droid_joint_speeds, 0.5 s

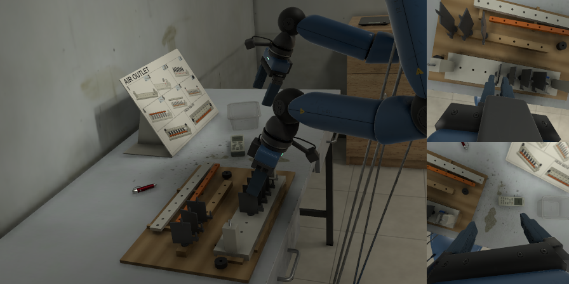R joints 2 -18 128 0 -85 146, 407 -225 217, 42 -1 -91, 48 -85 23, 94. L joints -28 -26 113 -12 -66 31, 340 127 103, 41 0 -91, 0 -100 0, 17. Torso joints 788. Base. Camera 40 1060 645, 36 -85 -39, -93 -34 -10

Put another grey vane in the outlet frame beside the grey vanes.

[0.00, 0.00, 0.00, 0.00, 0.00, 0.00, 0.00, 0.58, 0.37, -0.16, 0.24, -0.17, -0.56, 0.82, 0.000, 0.000, 0.000, 0.000]
